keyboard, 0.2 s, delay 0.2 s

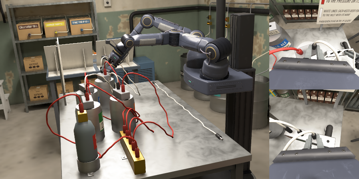R -271 561 1958, -59 70 -40, -56 0 83, 15. L -219 417 1721, -72 70 -5, -8 0 100, 15. Base. Camera 1447, -2 31 95, 100 7 0

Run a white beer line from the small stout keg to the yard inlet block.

R> r6 x15 L> r6 x15
